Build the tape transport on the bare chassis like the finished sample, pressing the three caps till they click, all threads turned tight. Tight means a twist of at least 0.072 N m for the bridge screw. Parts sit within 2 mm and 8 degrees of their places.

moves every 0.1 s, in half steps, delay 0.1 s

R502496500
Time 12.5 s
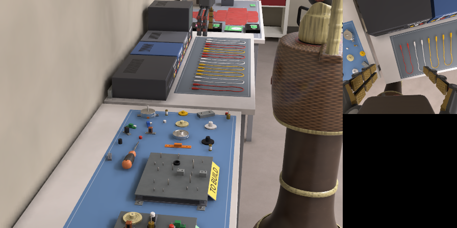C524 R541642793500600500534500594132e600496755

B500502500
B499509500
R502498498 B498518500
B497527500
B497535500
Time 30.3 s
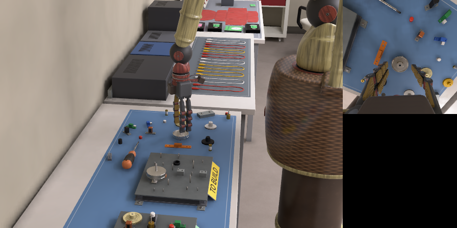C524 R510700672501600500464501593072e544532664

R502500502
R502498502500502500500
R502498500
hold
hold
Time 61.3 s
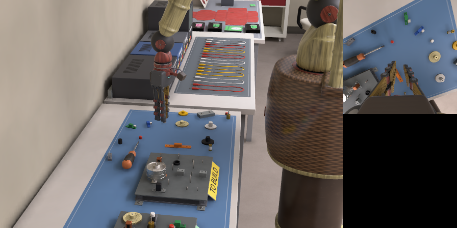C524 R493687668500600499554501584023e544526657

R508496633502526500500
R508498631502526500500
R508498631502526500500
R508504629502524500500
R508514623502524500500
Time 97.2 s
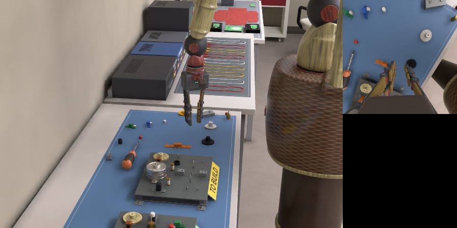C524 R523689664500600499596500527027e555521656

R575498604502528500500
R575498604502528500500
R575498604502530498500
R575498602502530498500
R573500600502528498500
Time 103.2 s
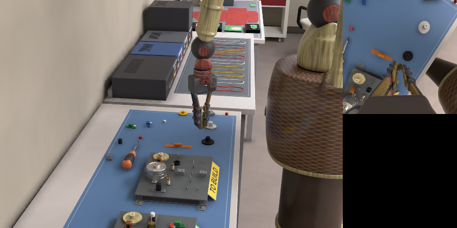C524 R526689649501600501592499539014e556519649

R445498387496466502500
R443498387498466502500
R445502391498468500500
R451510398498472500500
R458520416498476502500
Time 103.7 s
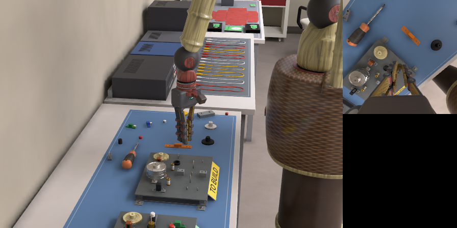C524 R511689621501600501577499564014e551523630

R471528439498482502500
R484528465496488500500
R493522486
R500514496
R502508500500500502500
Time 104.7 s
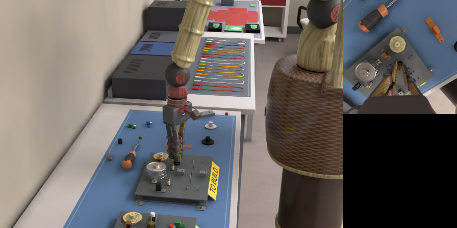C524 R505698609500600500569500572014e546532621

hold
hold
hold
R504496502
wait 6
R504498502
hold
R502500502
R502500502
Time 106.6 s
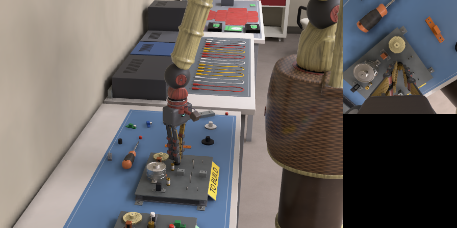C524 R505699609500600500569500572014e545533621

R504500502
R504500502
hold
hold
hold
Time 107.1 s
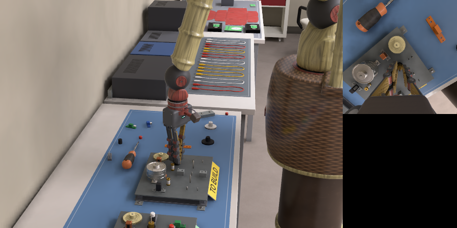C524 R505700609500600500569500572014e545534621

R502500500
R502502500
R502502500
R504500502
hold
hold
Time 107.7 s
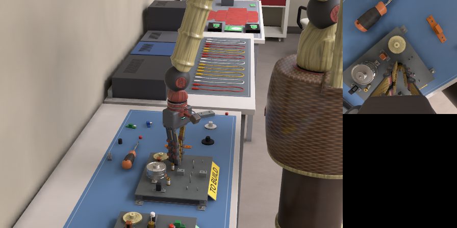C524 R505701609500600500569500572014e544535620

R502500502500500500510
R502500500500500500506
hold
hold
hold
hold
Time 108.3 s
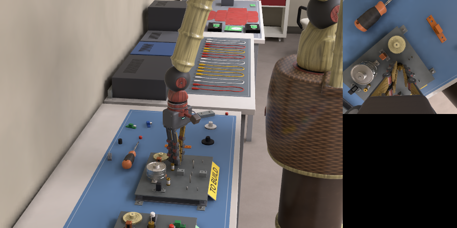C524 R505701609501600500569500572019e544535620

hold
R504496502
R504486502
R502472502
R502456500
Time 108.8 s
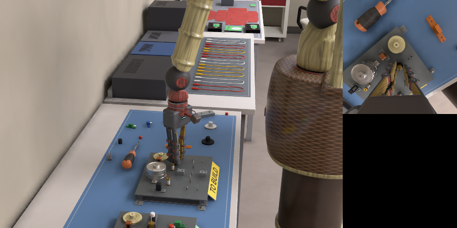C524 R505700609500600500569500572020e544535621

R502448500
R488446505500506500504
R463452516500514500500
R431464527500524500500
R404480537500532500500
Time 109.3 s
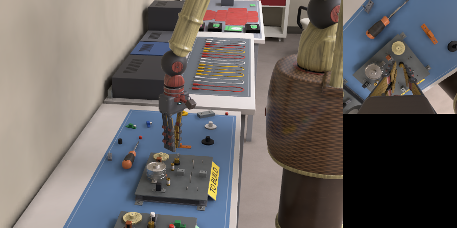C524 R500688611500600500574500567020e548526623

R388490543500538500500
R386494543500540500500
R388494543500540500500
R390496543502540502500
R392502541502538502500
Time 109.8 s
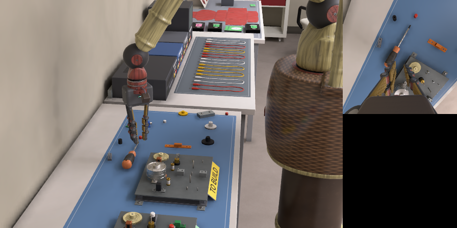C524 R470687622501600500593499538024e537535631

R398510539500536502500
R414522534500530502500
R437534525502524504500
R463538514502514504500
R486530505500506504500
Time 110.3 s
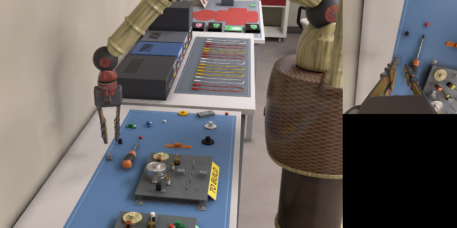C524 R447693631501600500599499511025e526552636

R500518502
R504510502500500502500
hold
hold
R502498500
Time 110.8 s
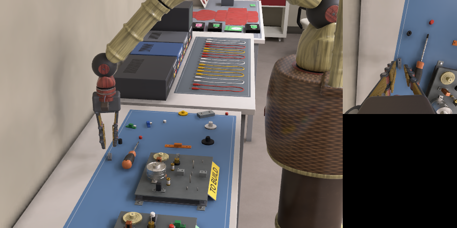C524 R446697631500600500600500509024e524557637

hold
hold
hold
R504512500
R504530498
R504542498
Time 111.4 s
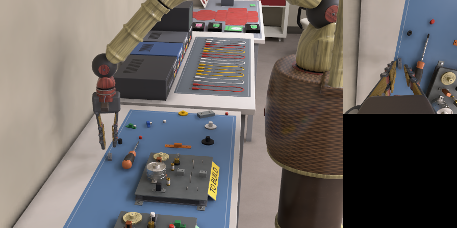C524 R445698631500600500600500509024e524558637

R502538500
R504530500
R504520502
hold
hold
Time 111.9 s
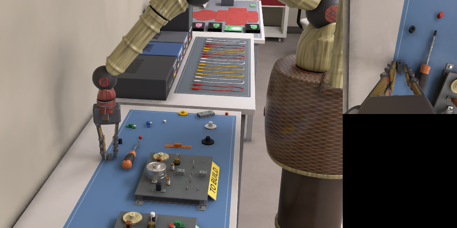C524 R446709630501600500600499509024e522566636

R502494500
hold
R502496500500500500482
hold
hold
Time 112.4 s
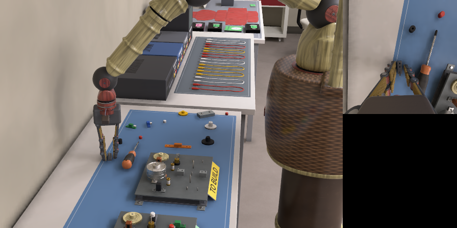C524 R446709630500600500600500509024e522567636

R504496502
hold
hold
hold
hold
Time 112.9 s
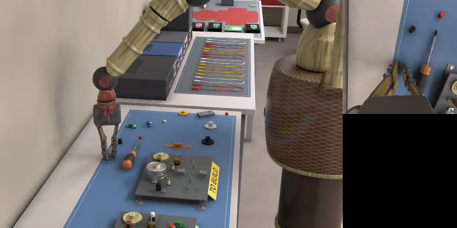C524 R446709631500600500600500509013e522566636

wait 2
R504476500
R508450500
R520418497500502502500
R544404492500504500500
R575412486500508498500
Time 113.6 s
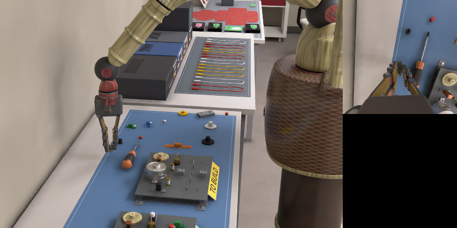C524 R448698630499600500600501508013e524558636

R603434481500512498500
R621466476500514498500
R627484474498516498500
R631498474498516496500
R629500474500516496500
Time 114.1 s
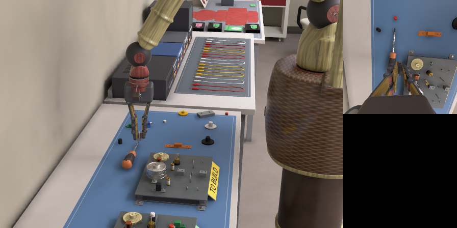C524 R476686624499600500600501497013e538534633

R627504476500514498500
R617510478500512498500
R589526484500510498500
R555540491500506498500
R526542497498504498500
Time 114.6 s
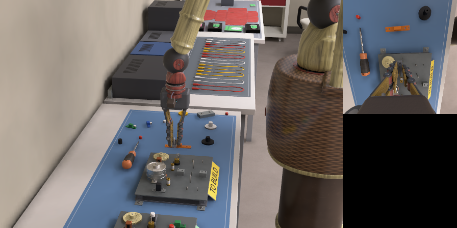C524 R505690618500600501599500486013e548526628

R508532500
R502518502
R504506502
R504500500
hold
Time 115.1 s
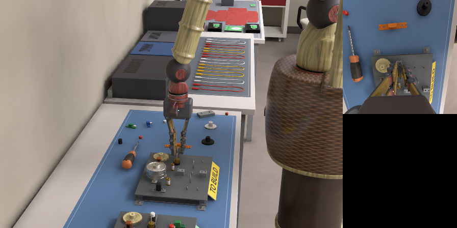C524 R506697618500600500599499484013e545531627

hold
hold
hold
hold
hold
hold
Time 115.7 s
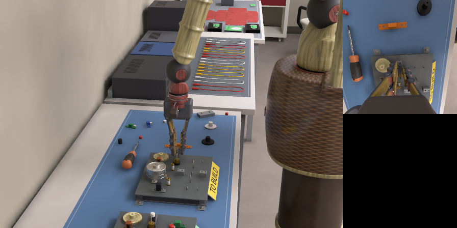C524 R506698618500600500599500484013e545532627

hold
R502498502
R502500502
R504502500
R504502500
R504502502
R502502502
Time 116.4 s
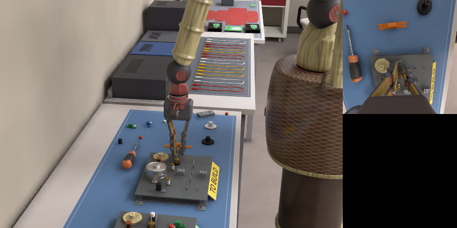C524 R506699618500600500599500484013e545532626

R502502502
R502502500
R504502500
R504502500
hold
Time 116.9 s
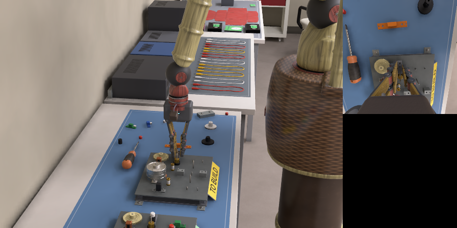C524 R506700618500600500599500484013e544533626

hold
hold
R502502502
R502508502
R502508502
R502504500
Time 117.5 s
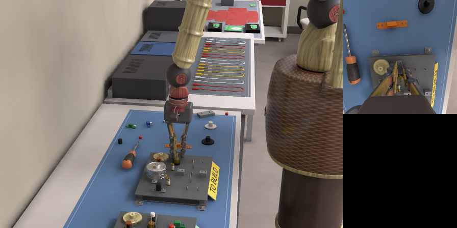C524 R506702618500600500599500484013e544535626

R502502500
R504502500
hold
hold
R502500502500500500510
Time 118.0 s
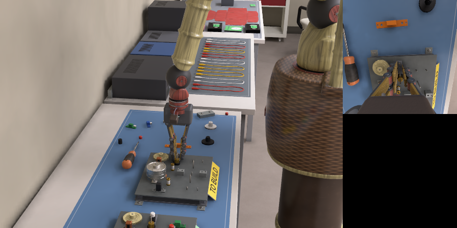C524 R506703618500600500599500484013e543536626

R502500502500500500505
hold
hold
hold
R504496500
R504486500
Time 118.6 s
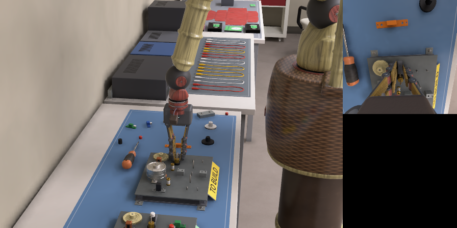C524 R506703618500600500599500485019e543536626

R504472500
R502456502
R502448502
R498446506500500500507
R487448511500502500500
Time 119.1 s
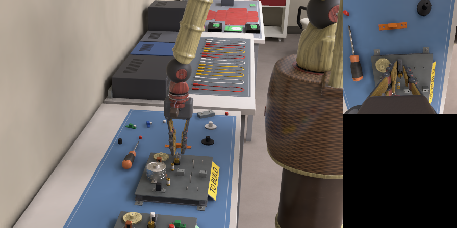C524 R506696618500600500599500484019e546530627

R465456528500506500500
R437470551500512500500
R415482568500516500500
R408492574500518498500
R406494574500518500500
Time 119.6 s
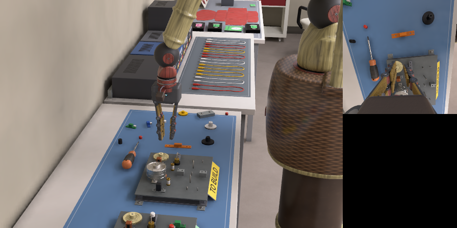C524 R494687627500600500597500477025e545527634

R406494574502518502500
R408496574502518502500
R408500574502518502500
R413510570500518502500
R417524564500516502500
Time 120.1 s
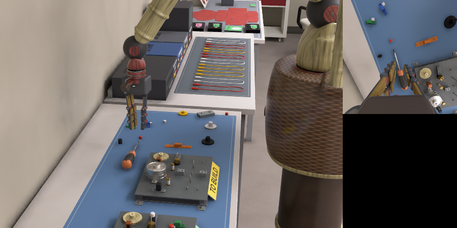C524 R468687647501600500592499461026e535537646

R435540551502512502500
R458550534502508502500
R481548517
R496534508
R504520502
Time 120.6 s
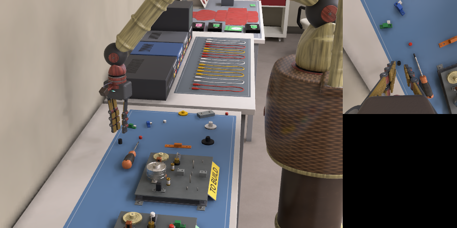C524 R452698659501600500588499452026e526553653

R504508500
R502504500
hold
R502498500500502500500
hold
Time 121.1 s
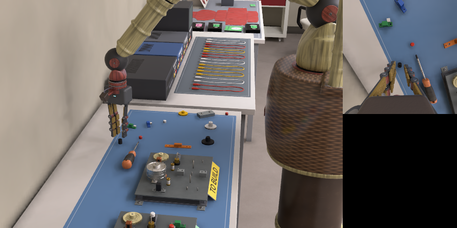C524 R453701659500600500588500452026e526556653

hold
hold
R502508500
R502520500
R504524500
R502516502
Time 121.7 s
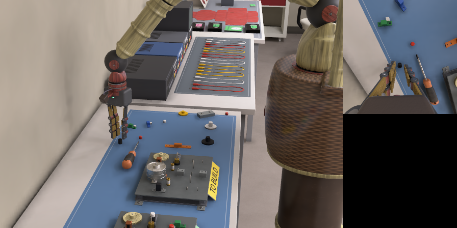C524 R452704659501600500587500452026e525558653

R502506502
hold
R504496500
R504496500500500502482
hold
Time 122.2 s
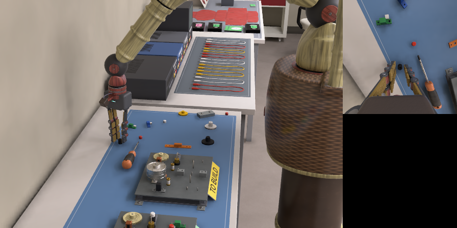C524 R452706659500600500587500452026e524560653

hold
hold
hold
hold
hold
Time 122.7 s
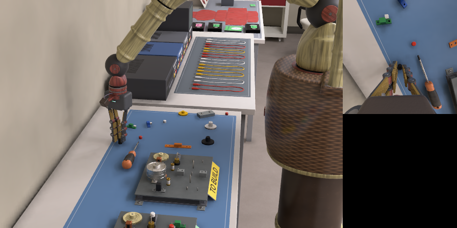C524 R452707659500600500587500452013e525560653

hold
hold
hold
R504474500
R508450498
R519418487500498500500
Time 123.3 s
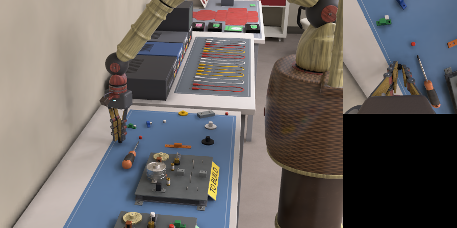C524 R452704659499600500587501452012e525559653

R539404472
R562410451500494498500
R587438432500492498500
R600468421500490498500
R604488415498490498500
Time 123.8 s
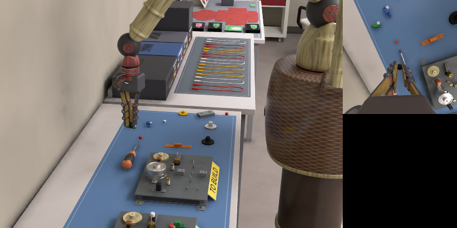C524 R467685647499600501590501456012e535537647

R606498415498490496500
R606500417498490496500
R604500419498490498500
R600502423500490500500
R587508434500492498500
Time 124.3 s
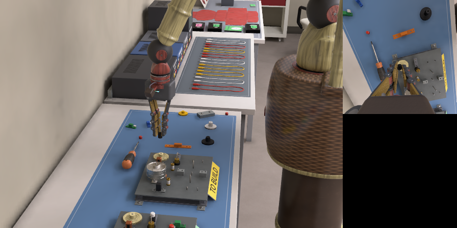C524 R493684625499600500593501464012e546525634

R569516447498494498500
R542520468
R523522487
R508516498
R504508500
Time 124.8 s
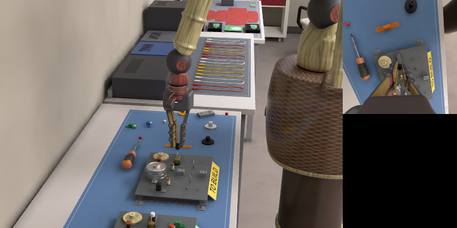C524 R506690615500600500595500467012e550525626

R502502500
hold
hold
hold
hold
hold
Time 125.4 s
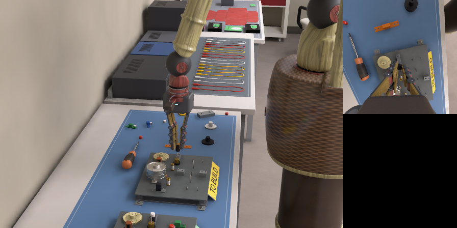C524 R506691615500600500595500467012e549526625

hold
R504498502
R502500502
R502502502
R502502502
R504502502
R504502500
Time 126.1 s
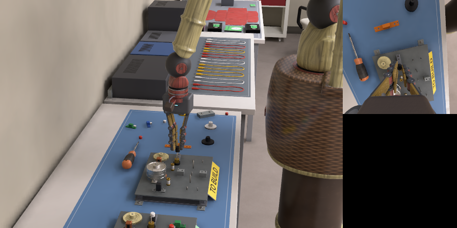C524 R506692615500600500595500467012e548527625

R504502500
R502502500
R502502502
R502502502
hold
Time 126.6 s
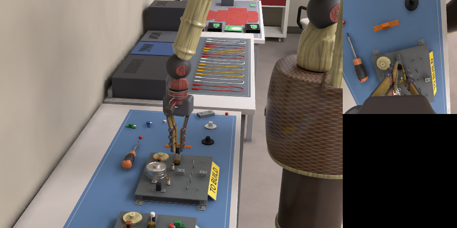C524 R506693615500600500595500467012e548528625

hold
hold
R504506500
R504516500
R502520502
R502514502
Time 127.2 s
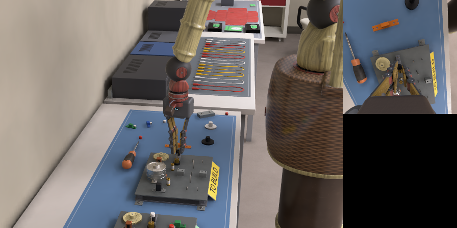C524 R506695615500600500595500467012e547530625

R504508502
R502504500
R502500500
hold
hold
